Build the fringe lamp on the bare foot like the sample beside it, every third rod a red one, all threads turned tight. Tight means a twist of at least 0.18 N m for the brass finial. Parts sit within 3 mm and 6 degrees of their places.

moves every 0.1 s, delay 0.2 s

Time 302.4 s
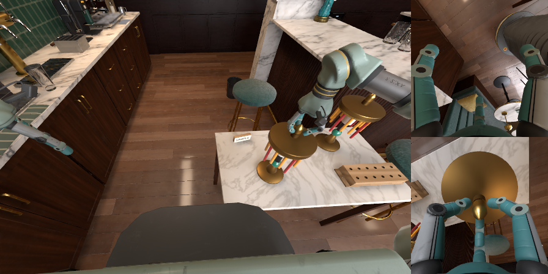C549 R587603350500600500419500558034t500475647i521512647m478513646e628552293 L396575302500600500600500507142t500582647i571459647m429459647e358534246

R500499499500424501500
R500499498500423500500
R500499499501423500500
R501499499501423500500
R501499499500423500500
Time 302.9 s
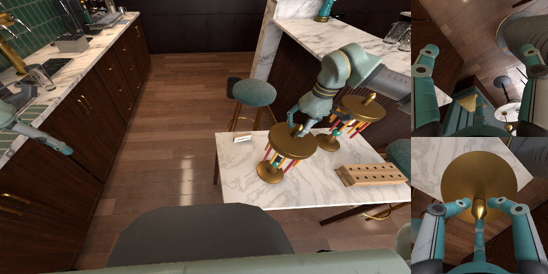C549 R587603350500600499408500462034t500475647i521512647m478513646e629549293 L396575302500600500600500507142t500582647i571459647m429459647e358534246

R500499499500423500500
R500499499500423500500
R500498499500423501500
R500498499500423500500
R500498498500424500500
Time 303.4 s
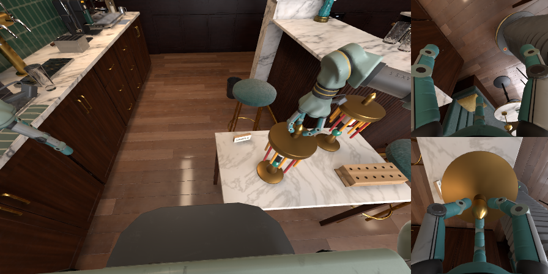C549 R587603350500600500485500401034t500475647i521512647m478513646e629545293 L396575302500600500600500507142t500582647i571459647m429459647e358534246

R500499498500424500500
R500499498500423501500e498489501
R500499499500423501500
R501499499500423501500
R501499499501423500500
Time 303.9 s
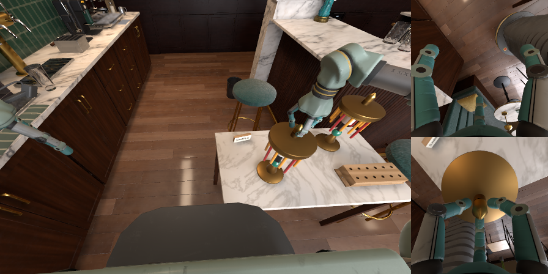C549 R587603350500600499576500435034t500475647i521512647m478513646e628542292 L396575302500600500600500507142t500582647i571459647m429459647e358534246

R501498499501423500500
R500499499500423500500
R500498499500423500500
R500499499500423500500
R500499499500423500500
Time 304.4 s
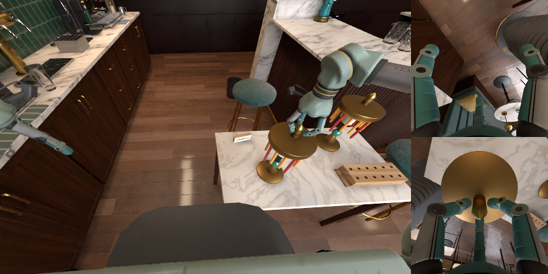C549 R587603350500600500595500531034t500475647i521512647m478513646e628539292 L396575302500600500600500507142t500582647i571459647m429459647e358534246

R500499499500423500500t500505500i496498500m504497500
R500499498500423500500
R500498498500436500500t500505500i496497500m504497500
R500498498500457500500t500505500i496497500m504498500
Rt500501500i496497500m504498500
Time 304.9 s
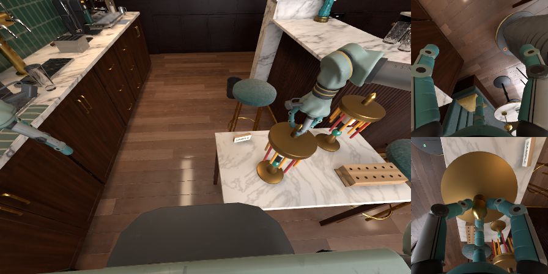C549 R587603350500600500524500597026t500480647i518511647m481511647e628536292 L396575302500600500600500507142t500582647i571459647m429459647e358534246

Rt500501499i498499499m502500499
R501499500t500508496i490494494m511494494
Rt500516493i482489489m520490489
Rt500520490i477486485m524487485
hold
